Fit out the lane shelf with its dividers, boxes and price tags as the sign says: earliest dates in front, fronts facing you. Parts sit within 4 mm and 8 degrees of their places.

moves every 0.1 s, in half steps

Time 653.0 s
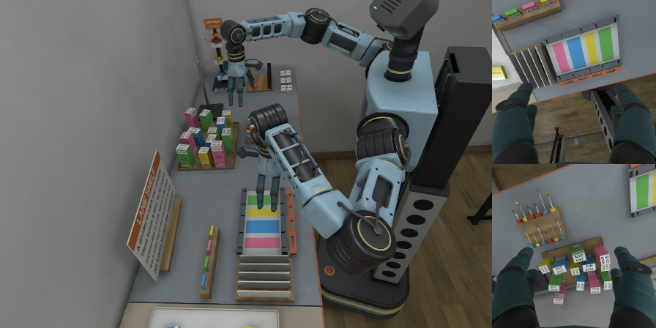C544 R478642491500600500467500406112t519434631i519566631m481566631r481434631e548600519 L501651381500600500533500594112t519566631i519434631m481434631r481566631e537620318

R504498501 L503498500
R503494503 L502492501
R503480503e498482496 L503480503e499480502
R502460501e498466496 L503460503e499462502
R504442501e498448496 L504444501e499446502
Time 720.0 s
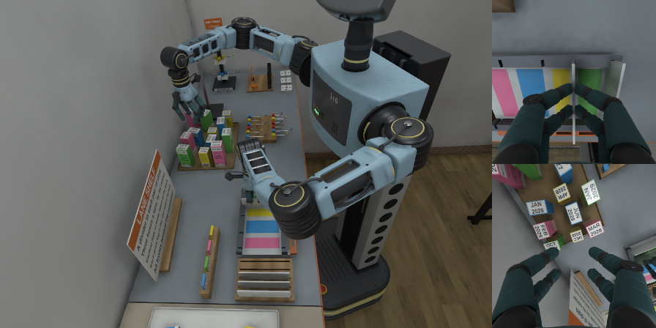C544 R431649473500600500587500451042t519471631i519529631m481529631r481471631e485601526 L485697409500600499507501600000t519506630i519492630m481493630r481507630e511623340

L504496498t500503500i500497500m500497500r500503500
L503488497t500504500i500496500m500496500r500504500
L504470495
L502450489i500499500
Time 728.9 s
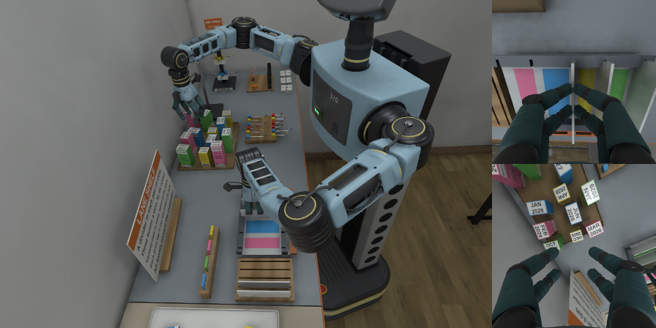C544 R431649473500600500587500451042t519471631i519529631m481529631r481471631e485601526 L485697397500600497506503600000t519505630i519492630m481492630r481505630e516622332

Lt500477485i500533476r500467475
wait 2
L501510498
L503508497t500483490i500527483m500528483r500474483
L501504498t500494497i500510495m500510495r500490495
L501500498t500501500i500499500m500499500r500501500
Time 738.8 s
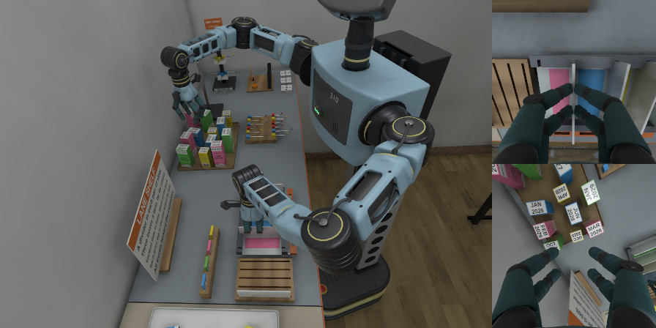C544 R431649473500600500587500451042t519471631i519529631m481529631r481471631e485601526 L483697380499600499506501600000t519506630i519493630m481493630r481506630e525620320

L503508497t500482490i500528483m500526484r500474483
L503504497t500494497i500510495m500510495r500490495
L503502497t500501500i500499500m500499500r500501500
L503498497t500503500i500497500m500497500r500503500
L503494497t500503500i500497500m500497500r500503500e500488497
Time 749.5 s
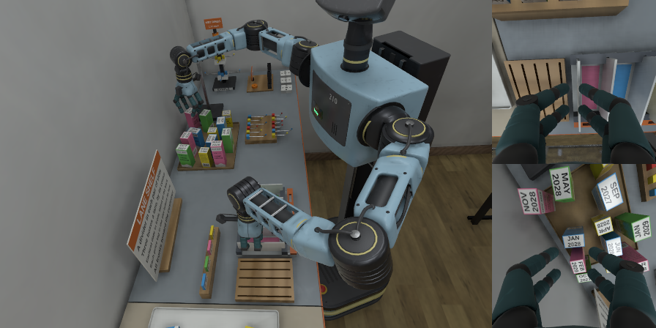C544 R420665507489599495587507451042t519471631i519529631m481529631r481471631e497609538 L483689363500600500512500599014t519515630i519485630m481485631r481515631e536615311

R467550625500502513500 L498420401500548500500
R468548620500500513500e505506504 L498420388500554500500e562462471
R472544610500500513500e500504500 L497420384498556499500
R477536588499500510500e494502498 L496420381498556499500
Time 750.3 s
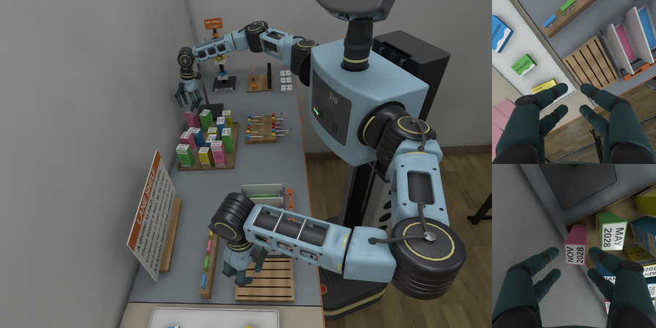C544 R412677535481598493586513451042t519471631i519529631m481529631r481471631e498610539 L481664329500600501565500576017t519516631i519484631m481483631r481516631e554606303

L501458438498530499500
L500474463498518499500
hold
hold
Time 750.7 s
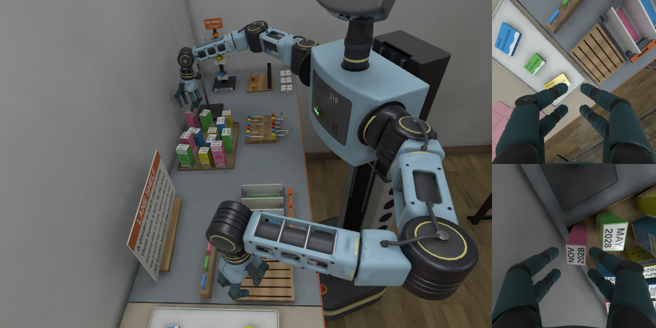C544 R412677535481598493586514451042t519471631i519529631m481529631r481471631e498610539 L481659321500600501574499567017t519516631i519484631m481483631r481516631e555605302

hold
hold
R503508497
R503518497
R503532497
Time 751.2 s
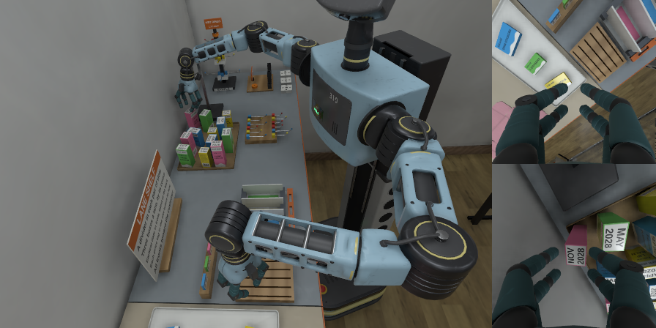C544 R411677535481598493586514451042t519471631i519529631m481529631r481471631e498611539 L481659320500600500575499567017t519516631i519484631m481483631r481516631e555604302

R503540497t500506500i500495500m500495500r500505500
R501538498
R503530500t500502500i500498500m500498500r500502500
R503520500t500504499i500495499m500495499r500505499
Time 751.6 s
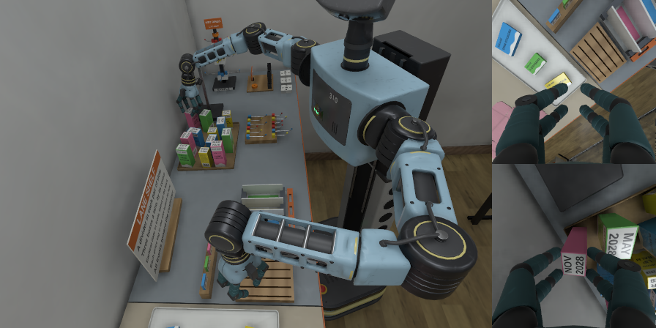C544 R411684535481598493586514451035t519475632i519526631m481525631r481475631e497612538 L481659320500600500575500567017t519516631i519484631m481483631r481516631e555604302

Rt500507498i500489498m500490498r500510498
Rt500509497i500486496m500487496r500514496
Rm500488497
Ri500488497
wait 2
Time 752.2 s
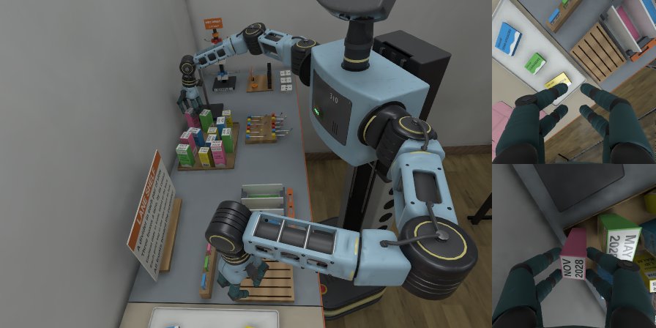C544 R411685534481598493586514451031t519477630i519523631m481523630r481476631e497612538 L481659320500600500575499567017t519516631i519484631m481483631r481516631e555604302

R503486500
R503468497
R504434493500500503500
R509402484
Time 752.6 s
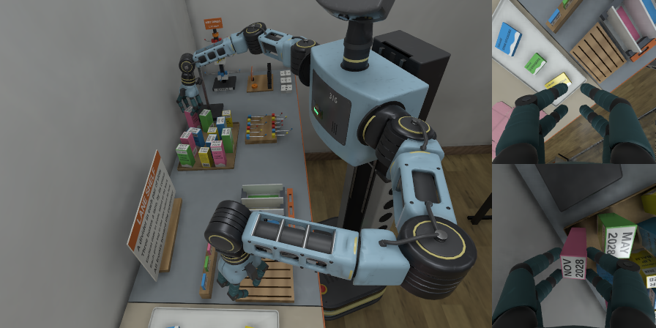C544 R411683534481598493586513451031t519477630i519524631m481524631r481477630e498611538 L480659320500600500575499567017t519516631i519484631m481483631r481516631e555605302

R516378472499498502500
R522368459500496500500
R528372445
R533384434501494498500
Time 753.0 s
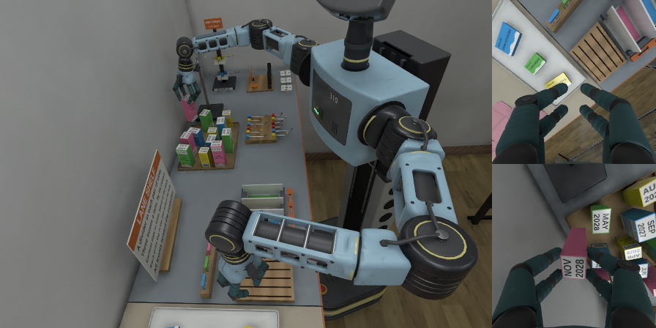C544 R414662529480598493587514452031t519477630i519524631m481524631r481477630e502609541 L481659320500600500575499567017t519516631i519484631m481483631r481516631e555604302

R543410416501494498500
R550434398498492499500
R559458382498490499500
R562474372498490499500
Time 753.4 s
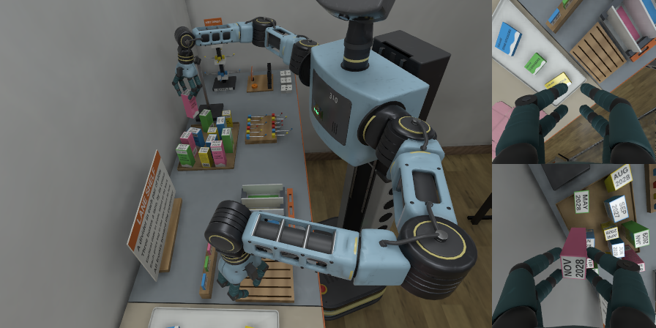C544 R420651517480598493588515455031t519477630i519524631m481524631r481477630e504608542 L481659320500600500575499567017t519516631i519484631m481483631r481516631e555604302

R566484367498488499500
R566486364498488499500
R569488364498488499500
R567488363498488499500e470484482 Le499500502
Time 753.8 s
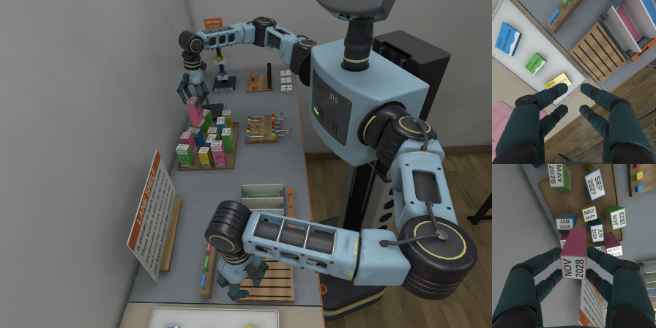C544 R429648496480598492590515460031t519477630i519524631m481524631r481477630e503608542 L481659320500600500575499567017t519516631i519484631m481483631r481516631e555604302

R569492364498488499500e464478474
R566494364498488499500e454474468
R568498366500488497500e447476463
R568500366500488497500
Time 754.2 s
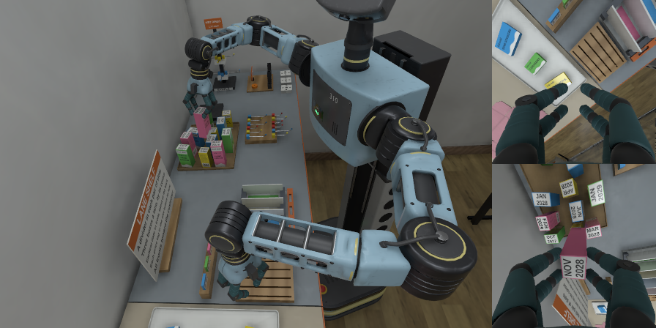C544 R439647475481598491593515465031t519477630i519524631m481524631r481477630e497604538 L481659320500600500575499567017t519516631i519484631m481483631r481516631e555605302

R569504364498488499500
R569510364498488499500 L503500500
R568514366498490499500
R568518366498490499500e430474416
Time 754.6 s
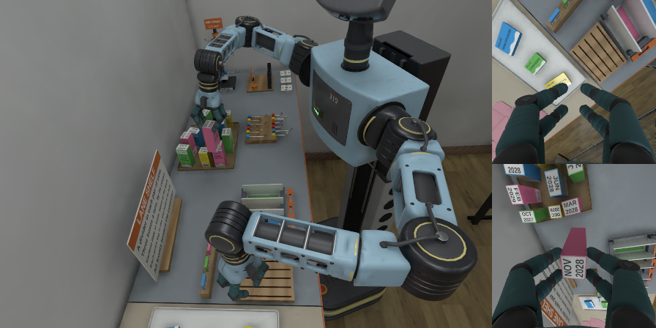C544 R451648451482598490595515472031t519477630i519524631m481524631r481477630e487601528 L481659320500600500575500567017t519516631i519484631m481483631r481516631e555605302

R568520366498488499500e430474403
R568520366497488500500e435474394
R568520366498488499500
R568520366497488497500
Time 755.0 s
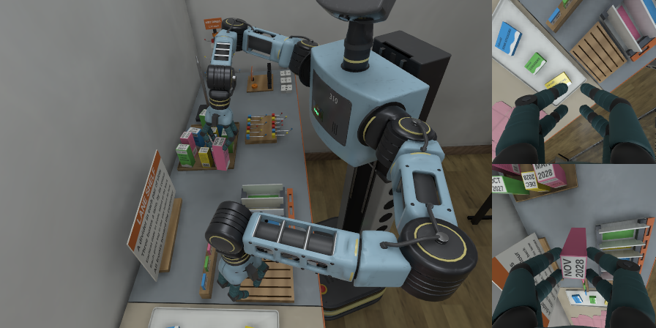C544 R461651430482598489596515477031t519477630i519524631m481524631r481477630e476596512 L481659320500600500575500567017t519516631i519484631m481483631r481516631e555605302

R568520366497488497500
R568520366497488500500
R569522367497488500500
R569520367497488500500t500506499i500487496m500488496r500511497
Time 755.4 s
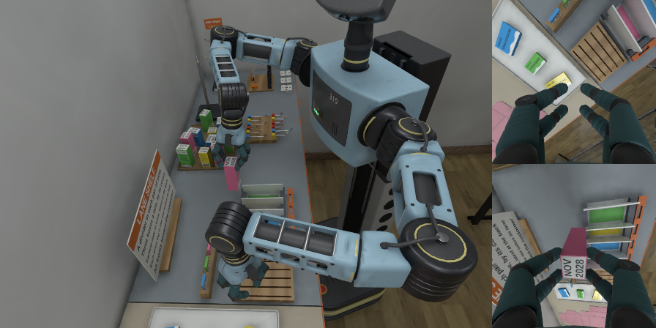C544 R470654409483598488598514483031t519477630i519524631m481524631r481477630e469595491 L481659320500600500575499567017t519516631i519484631m481483631r481516631e555605302

R569520367497490500500e497500356
R569520367497490500500
R567522370497490500500
R563526377497490500500
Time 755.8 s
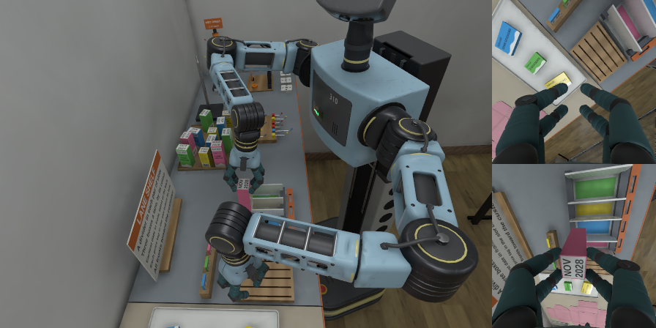C544 R481657388484598487598515489031t519477631i519524631m481523630r481476630e470595469 L481659320500600500575499567017t519516631i519484631m481483631r481516631e555605302

R553538401497490500500
R540546426
R524548457
R514542480
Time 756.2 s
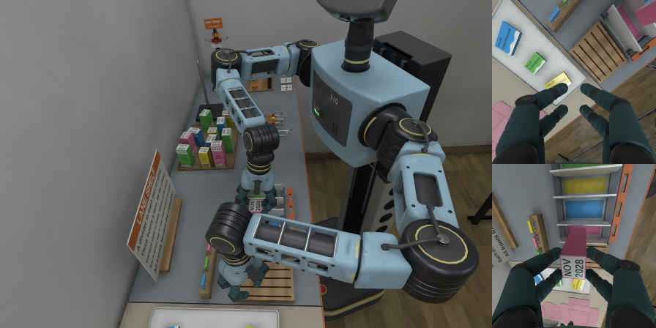C544 R487664374485598486599515493031t519477631i519524631m481523630r481476630e473599454 L481659320500600500575499567017t519516631i519484631m481483631r481516631e555605302

R507528495
hold
hold
hold
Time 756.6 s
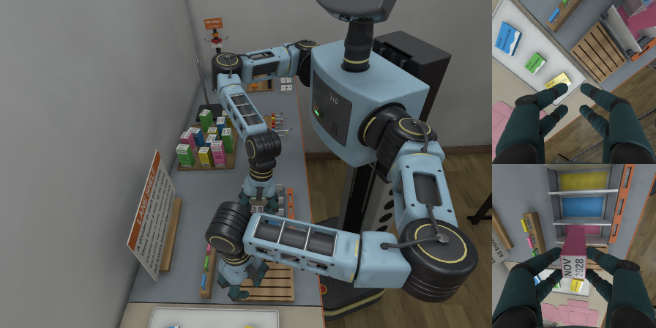C544 R488668373485598485599514493031t519476631i519523630m481523630r481476630e474601453 L481659320500600500575499567017t519516631i519484631m481483631r481516631e555605302

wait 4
R500498506
hold
hold
hold
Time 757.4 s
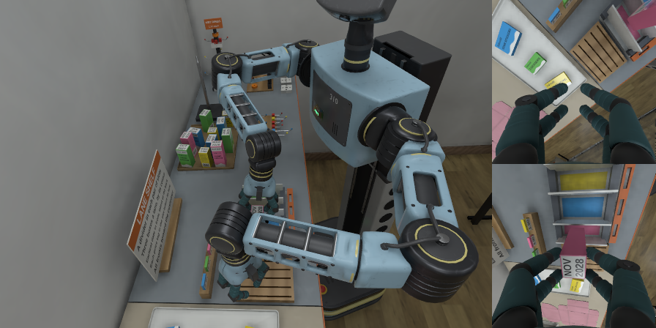C544 R488668373485598485599514493031t519476631i519523630m481523630r481476630e473601453 L481659320500600500575499567017t519516631i519484631m481483631r481516631e555605302

hold
R502502501500500497500
R502508501501502493500
R503524503499502492500
R502540504499504492500
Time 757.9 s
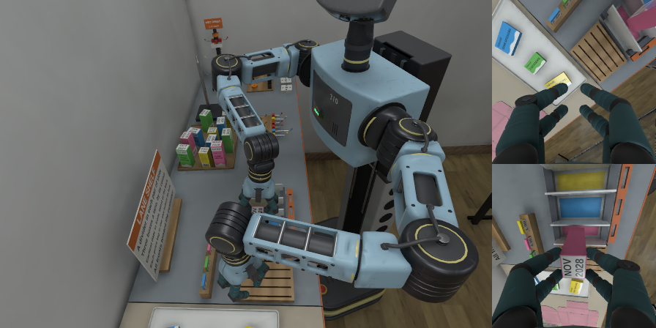C544 R488669373487598485599512492031t519476631i519523630m481523630r481476630e473602453 L481659320500600500575499567017t519516631i519484631m481483631r481516631e555605302

R502554504500502494500
R503558503
R503552503
R503540503
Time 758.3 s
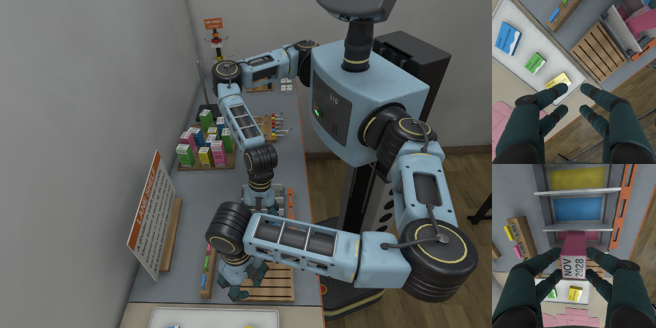C544 R488679373490598486599509491031t519476631i519523630m481523630r481476630e473607453 L481659320500600500575499567017t519516631i519484631m481483631r481516631e555605302

R500528503
R500518503
hold
hold
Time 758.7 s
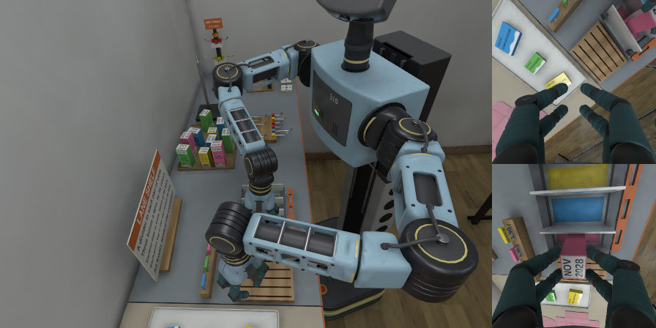C544 R488682373490598485599509491031t519476631i519523630m481523630r481476630e473609453 L481659320500600500575499567017t519516631i519484631m481483631r481516631e555605302

hold
Rt500503500i500494499m500494499r500506499
Rt500501500i500501500m500501500r500501500
Rt500498500i500502500m500502500r500498500
Rt500496500i500504500m500504500r500496500
hold
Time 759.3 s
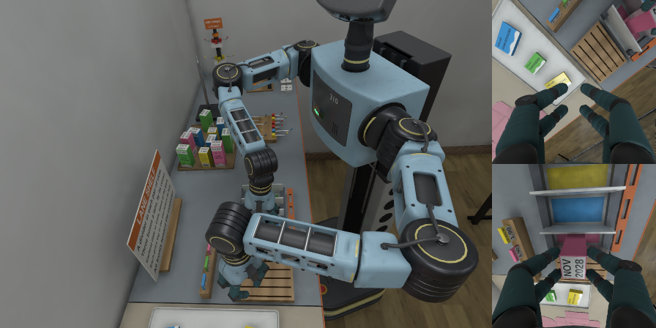C544 R488682373490598486599509491037t519473631i519526631m481526630r481473631e473609453 L481659320500600500575499567017t519516631i519484631m481483631r481516631e555605302

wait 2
Ri500501500m500501500
R502494504t500499500i500501500m500501500
R500484503
R500464506i500501500m500501500r500499500
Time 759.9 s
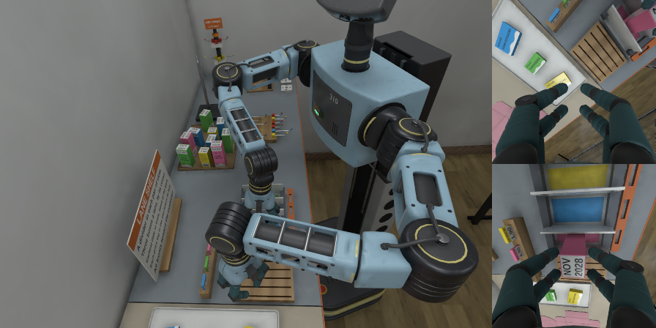C544 R488681373489598486599509491041t519471631i519528631m481528630r481472631e473608453 L481659320500600500575499567017t519516631i519484631m481483631r481516631e555605302

R498436509
R488424524501502498500
R472428548
R453448576503504497500
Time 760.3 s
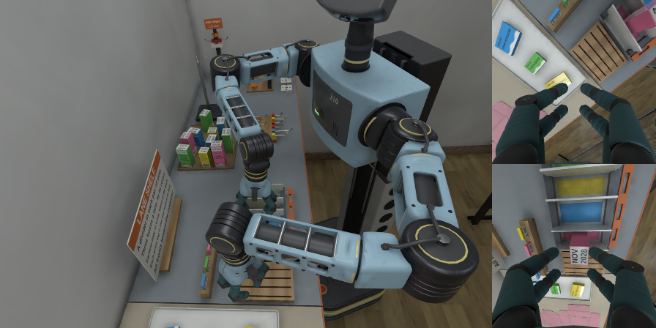C544 R485670377490598486599509491041t519471631i519528631m481528630r481471631e472604457 L481659320500600501575499567017t519516631i519484631m481483631r481516631e555605302

R437472601503504497500
R427490619504504495500m500501501e478490615
R421500630505506497500e484494626
R419504631507506495500e493498625
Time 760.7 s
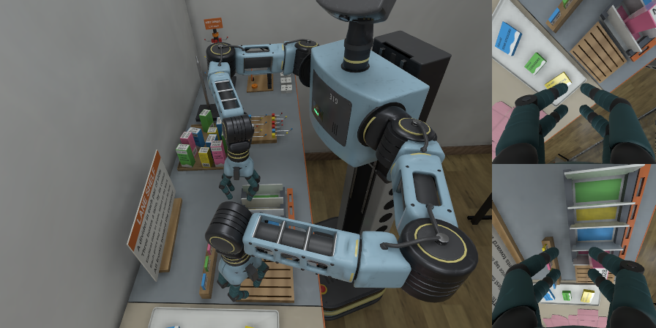C544 R475668393491599487599507489041t519471631i519528631m481529631r481471631e468601474 L481659320500600501575499567017t519516631i519484631m481483631r481516631e555605302

R419506631505506497500e502500623
R419506631507506495500
R418506633505506497500
R418506633505506497500
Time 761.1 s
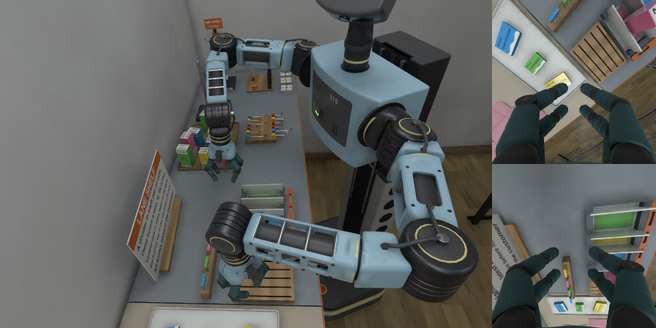C544 R461668415493599490599505485041t519471631i519528631m481529631r481471631e469601494 L481659320500600501575499567017t519516631i519484631m481483631r481516631e555605302

R418506633505506497500
R418506633505506497500
R418506633505506497500
R418506633505506497500
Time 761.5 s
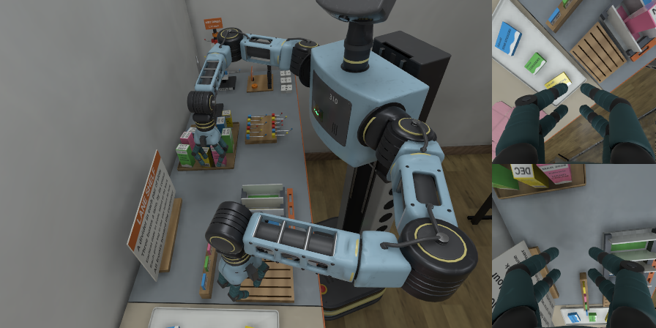C544 R447669436495600492598503482041t519471631i519528631m481529631r481471631e474604510 L481659320500600500575499567017t519516631i519484631m481483631r481516631e555605302

R419506631505506497500e535508564
R421506632507506495500e533506554
R419506631507506498500e527504542
R419506631507506498500e524502534
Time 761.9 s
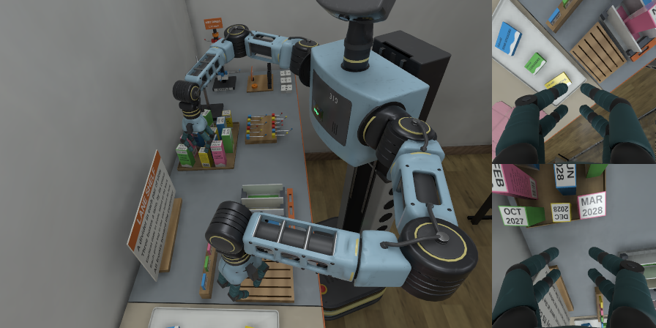C544 R436670454497600495598502480041t519471631i519528631m481529631r481471631e479605520 L481659320500600500575499567017t519516631i519484631m481483631r481516631e555605302

R419504631507506498500e519508527
R419504631505506497500e511504515
R419504631505506497500e506504508
R424510622507506498500e498508499
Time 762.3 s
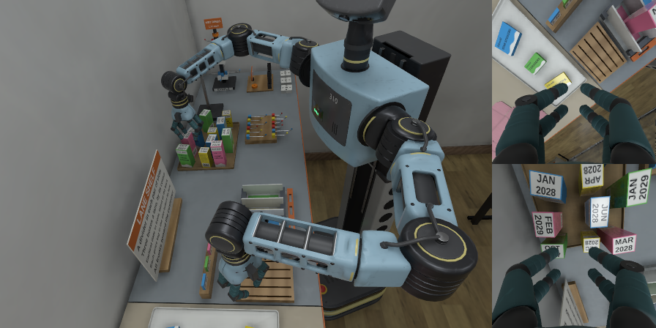C544 R421671477500600497597500476041t519471631i519528631m481529631r481471631e482606524 L481659320500600500575499567017t519516631i519484631m481483631r481516631e555605302

R434518604e495508493
R451526579e491510489
R470530551504502501500e489512488
R485524527
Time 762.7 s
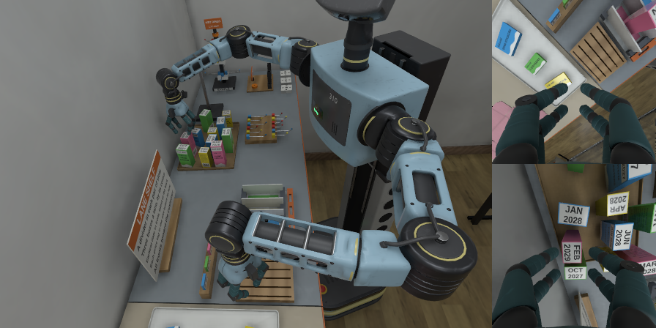C544 R414675488500600499597499475041t519471631i519528631m481529631r481471631e482607523 L481659320500600500575500567017t519516631i519484631m481483631r481516631e555605302

R495516512
hold
hold
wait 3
R503498497
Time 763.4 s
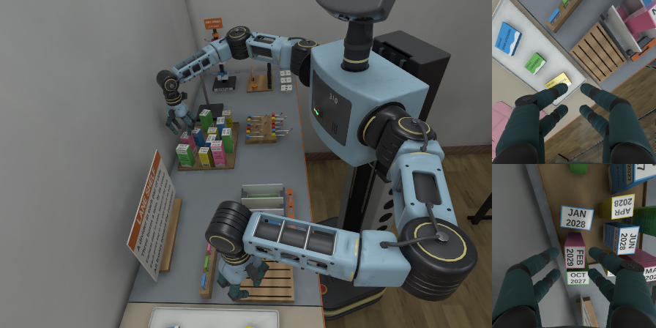C544 R413677490500600500597500474041t519471631i519528631m481529631r481471631e481608523 L481659320500600500575499567017t519516631i519484631m481483631r481516631e555605302

hold
R503498497
hold
hold
hold
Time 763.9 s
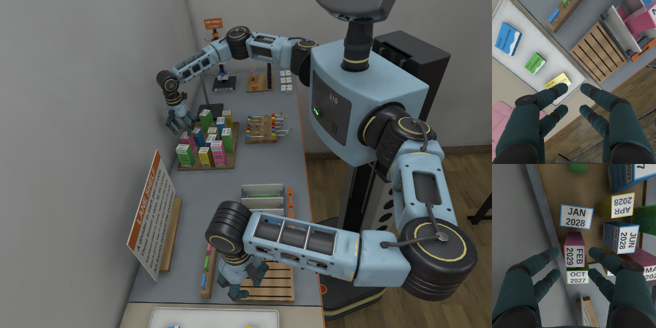C544 R413677489500600500597500474041t519471631i519528631m481529631r481471631e481608523 L481659320500600500575499567017t519516631i519484631m481483631r481516631e555605302

R504508498
R504516498
R504528498
R504534498t500505500i500496501m500494500r500504501
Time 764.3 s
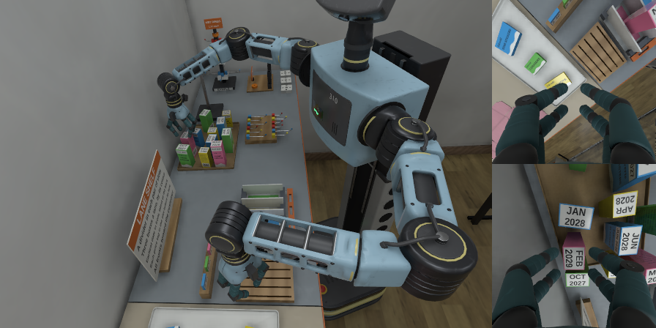C544 R413679489500600500597500474041t519471631i519528631m481529631r481471631e481609523 L481659320500600500575499567017t519516631i519484631m481483631r481516631e555605302

R503534500
R503526500i500496500r500505500
Rt500503499i500495499m500495499r500505499
R503508500t500506498i500491497m500491497r500509497
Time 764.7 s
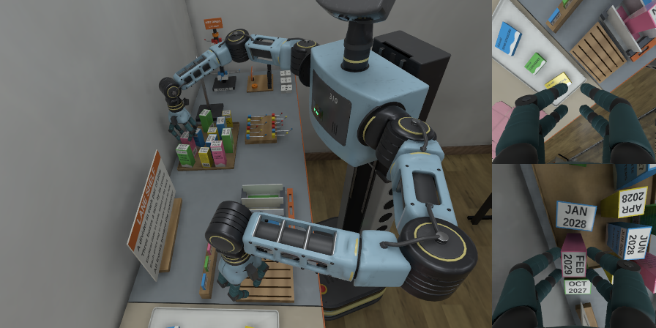C544 R413683489500600500597500475034t519475631i519525631m481525631r481475631e480610522 L481659320500600500575499567017t519516631i519484631m481483631r481516631e555605302

Rt500509497i500486496m500486495r500514496
Ri500487497m500487496
Rt500508498i500488497r500512497
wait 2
R503486500
R503466500
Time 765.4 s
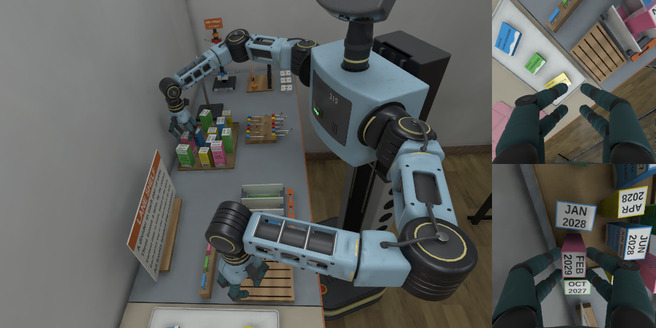C544 R413683489500600500597500475030t519477630i519523630m481523630r481476631e480610522 L481659320500600500575499567017t519516631i519484631m481483631r481516631e555605302

R504432495500496500500
R507400492498492499500
R509374487498488499500
R513364482498486499500
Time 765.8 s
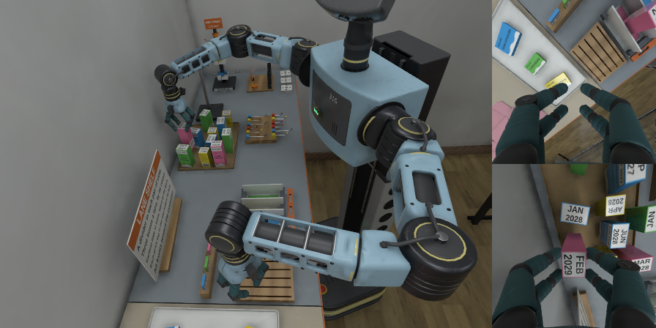C544 R414668488500600500598500479030t519477630i519523630m481523630r481476631e482607523 L481659320500600500575499567017t519516631i519484631m481483631r481516631e555605302

R520372467501474498500
R528390452500460497500
R542420426500438497500e490466481
R552448402498420496500
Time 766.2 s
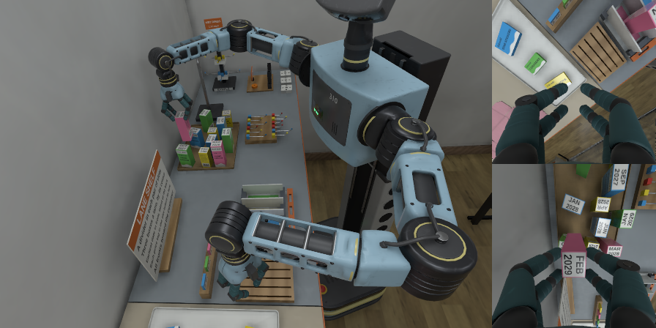C544 R417653481501600500600499497030t519477630i519523630m481523630r481476631e482601523 L481659320500600500575499567017t519516631i519484631m481483631r481516631e555605302

R562472385498404496500
R567486376497396495500
R571490371497392495500
R572492370495390493500
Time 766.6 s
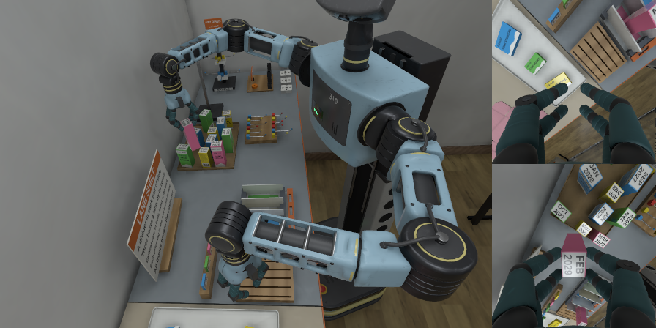C544 R428649460503600500584497555030t519477630i519523630m481523630r481476631e479599518 L481659320500600500575499567017t519516631i519484631m481483631r481516631e555605302

R572492370494390495500
R572494370492390493500
R571494368491390495500
R571492368490390494500e468492415
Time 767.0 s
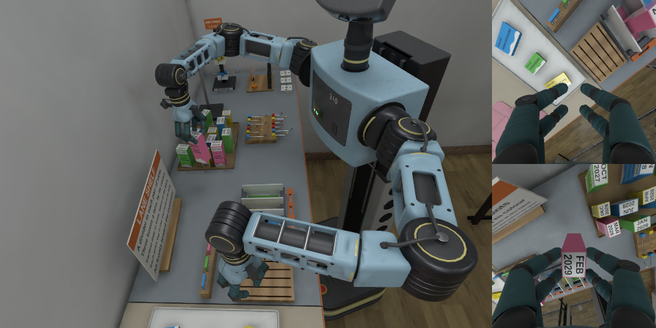C544 R439648439506600500537497593030t519477630i519523630m481523630r481476631e474598508 L481659320500600500575499567017t519516631i519484631m481483631r481516631e555605302

R571492368490390494500e472492410
R572492370490392494500
R572494370488392495500
R571494371488392495500
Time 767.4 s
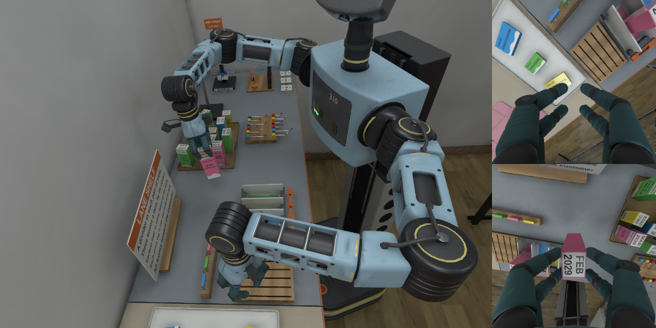C544 R450647418509600500478502598030t519477630i519523630m481523630r481476631e469597493 L481659320500600500575499567017t519516631i519484631m481483631r481516631e555605302

R571492371487390494500
R571492371485392495500
R572492370484392494500
R571494371484392494500
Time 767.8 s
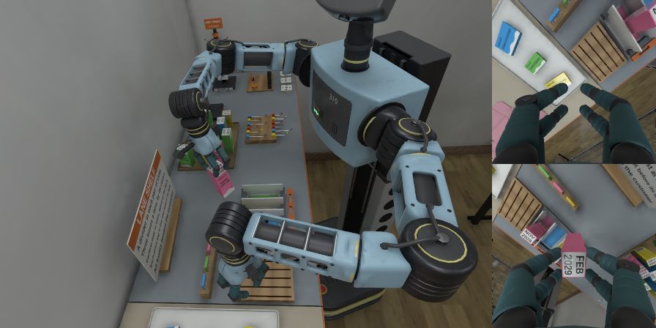C544 R460646400512599500432508573030t519477630i519523630m481523630r481476631e468598475 L481659320500600500575499567017t519516631i519484631m481483631r481516631e555605302

R570496373484394494500
R566498377483398496500
R557510396484414497500
R545522420486432498500
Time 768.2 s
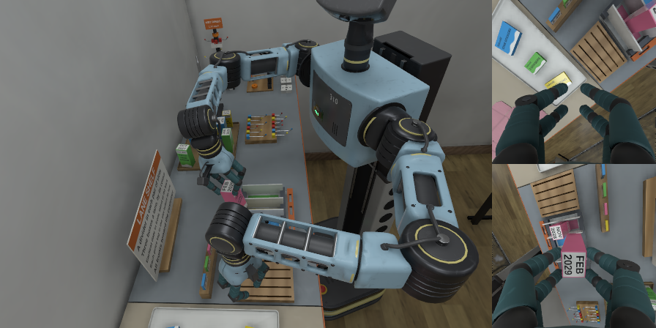C544 R471646378515599500403515520030t519477630i519523630m481523630r481476631e473600456 L481659320500600500575499567017t519516631i519484631m481483631r481516631e555605302

R529532451490456499500
R515532476
R507524492
hold
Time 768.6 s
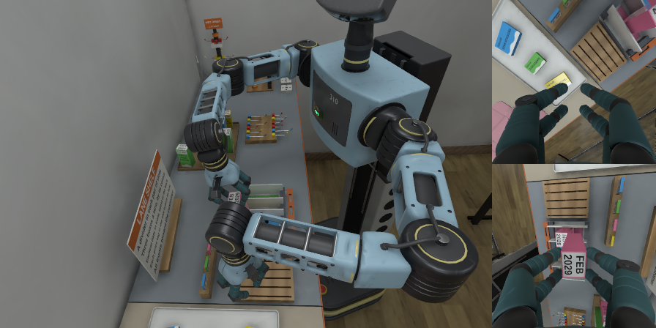C544 R474651374516599499401516505030t519477630i519523630m481523630r481476631e475602450 L481659320500600500575499567017t519516631i519484631m481483631r481516631e555605302

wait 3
R502498504500500500500
hold
R502500504
R499504504
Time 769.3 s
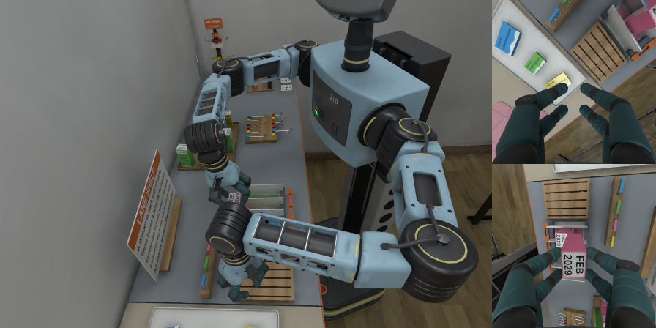C544 R474651373516599499401516505030t519477630i519523630m481523630r481476631e475603450 L481659320500600500575499567017t519516631i519484631m481483631r481516631e555605302

R499516504500498497500
R496534505
R498554506
R499568504
